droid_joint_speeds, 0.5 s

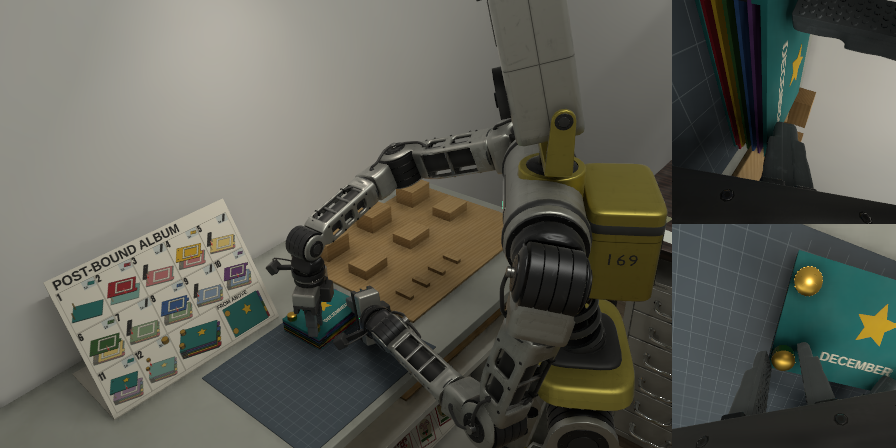R joints 72 19 -92 76 75 -78 -121, 486 -72 52, 0 0 -100, -1 -100 0, 28. L joints 10 0 -48 84 -148 18 64, 424 -166 47, 55 -79 -28, 16 -23 96, 0. Torso joints 465. Base. Camera 134 1005 973, 22 -83 -51, -97 -21 -8

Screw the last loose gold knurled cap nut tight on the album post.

[0.07, 0.00, -0.10, 0.00, 0.08, 0.06, -1.04, 0.75, 0.00, 0.00, 0.00, 0.01, 0.00, 0.01, 0.00, 1.00, -0.002, 0.000, 0.000, 0.000]
